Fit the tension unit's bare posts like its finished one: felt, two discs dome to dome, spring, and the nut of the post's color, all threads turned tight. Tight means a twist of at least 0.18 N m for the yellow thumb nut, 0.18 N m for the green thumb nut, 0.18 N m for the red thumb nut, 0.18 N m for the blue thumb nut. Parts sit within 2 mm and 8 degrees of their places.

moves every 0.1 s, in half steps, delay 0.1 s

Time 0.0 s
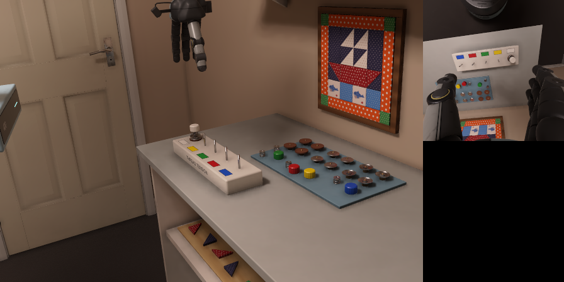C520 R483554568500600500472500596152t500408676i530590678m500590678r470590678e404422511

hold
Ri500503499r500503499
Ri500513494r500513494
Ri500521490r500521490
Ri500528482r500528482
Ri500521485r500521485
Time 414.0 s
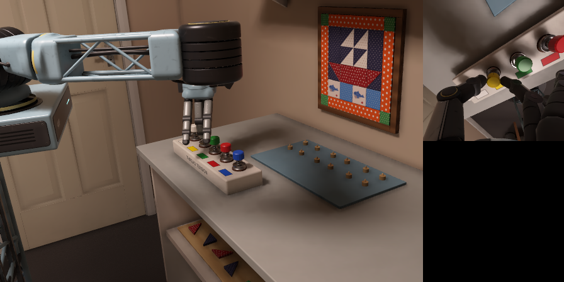C520 R485610577500600500482500402027t500474676i530624657m500524679r470621660e498533462

R499500498500556500500t500513495i500493506m500478491r500499501
R500500500500570500500t500519493m500470487r500495504
R500500500500580500500i500492506m500472488r500492506
R500498500500582500500t500519493i500492506r500492506
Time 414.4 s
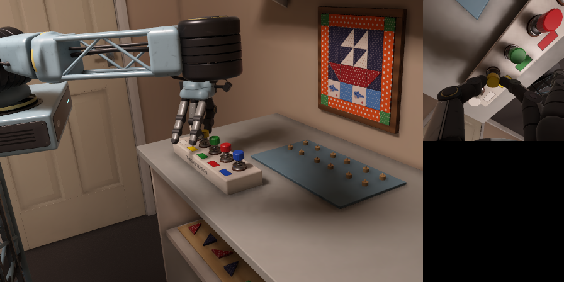C520 R485611576500600500443500418023t500475675i530619662m500521678r470618663e498530462

R500498500500582500500i500492506m500472488r500492506
R500498500500582500500i500492505r500492505
R500498500500582500500i500492505r500494504
R499498498500582500500i500492505r500498501
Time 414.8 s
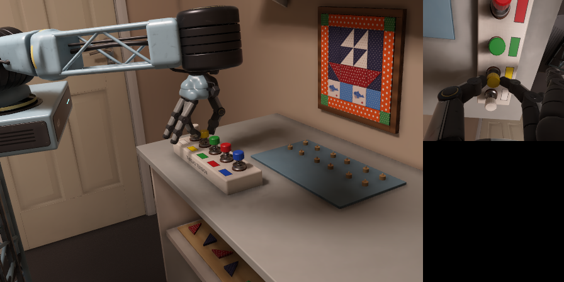C520 R485610577500600500406500466023t500475675i530609669m500521678r470608670e498526463

R499498498500584500500i500492505r500496502
R500498500500584500500i500492505
R500498500502582499500
R499498498502582499500i500497501r500496502e502596487
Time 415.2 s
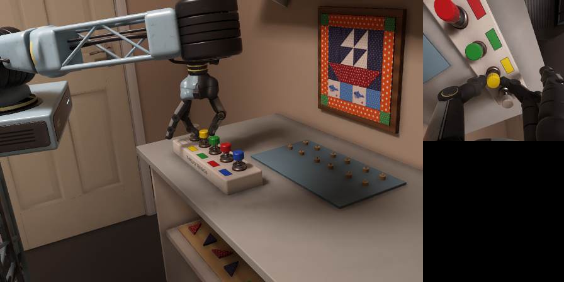C520 R485611577500600499403500526023t500476675i530600674m500522678r470603673e497521464

R499498498500582500500e500644483
R499498498500590500500r500496502
R500500500500594500500i500497501r500496502e498546501
R500498500499588498500e500514500
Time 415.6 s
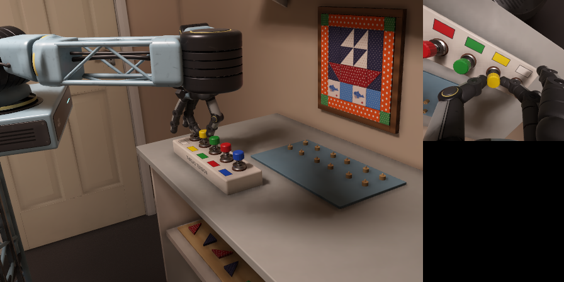C520 R485610577500600500435500576023t500476675i530598675m500522678r470600674e497539462

R499498498500584500500e499510504
R499498498500582500500e499510503
R499498498500582500500
R500498500500582500500e500506500
